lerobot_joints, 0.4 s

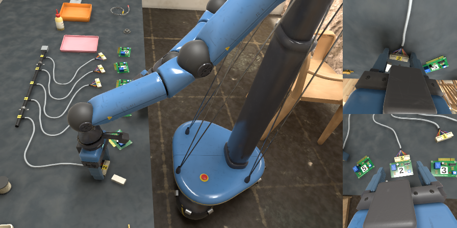R joints -54 12 70 -37 -53 58, 484 156 49, 69 14 -71, 19 -98 0, 88. L joints 21 33 42 -4 -82 -30, 546 413 14, -12 2 -99, -16 -99 0, 60. Torso joints 769. Camera 427 864 755, -11 -67 -73, -99 5 10
{"right_j1.pos": -53.9, "right_j2.pos": 12.3, "right_j3.pos": 70.1, "right_j4.pos": -37.3, "right_j5.pos": -52.5, "right_j6.pos": 58.1, "right_grip.pos": 93, "left_j1.pos": 21.4, "left_j2.pos": 33.5, "left_j3.pos": 42.2, "left_j4.pos": -3.6, "left_j5.pos": -81.7, "left_j6.pos": -29.9, "left_grip.pos": 63, "t1.pos": 768.6}

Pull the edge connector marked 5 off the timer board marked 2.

{"right_j1.pos": -53.9, "right_j2.pos": 12.3, "right_j3.pos": 70.1, "right_j4.pos": -37.2, "right_j5.pos": -52.5, "right_j6.pos": 58.1, "right_grip.pos": 93, "left_j1.pos": 21.4, "left_j2.pos": 33.2, "left_j3.pos": 43.1, "left_j4.pos": -3.6, "left_j5.pos": -82.4, "left_j6.pos": -29.9, "left_grip.pos": 73, "t1.pos": 768.6}
